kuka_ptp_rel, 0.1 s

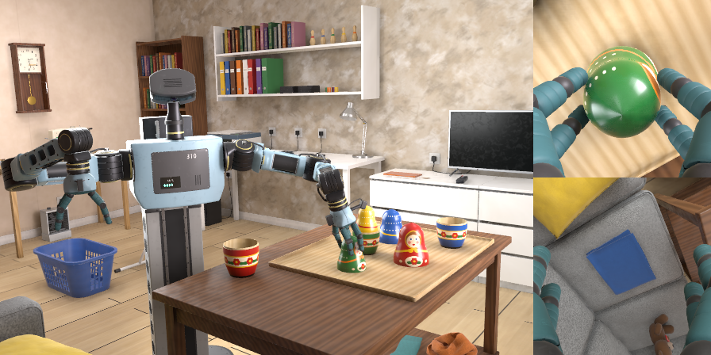R joints 89 78 -66 116 -80 110 130, 391 -338 995, 0 0 -100, 0 100 0, 112, tips 19 -66 131, 19 66 131, -19 66 131, -19 -66 131. L joints 58 66 -59 94 -118 98 16, 488 443 837, 3 29 -96, 99 -11 0, 55, tips 18 36 131, 19 -35 131, -19 -35 131, -19 36 131. Torso joints 609. Base. Camera 1888 -380 1339, -92 36 -17, 37 93 -3

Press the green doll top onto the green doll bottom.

L: GRIP(47.3)
L: SET_thumb({thumb_x 0.0, thumb_y -1.7, thumb_z 0.0})
L: SET_middle({middle_x 0.0, middle_y 1.4, middle_z 0.0})
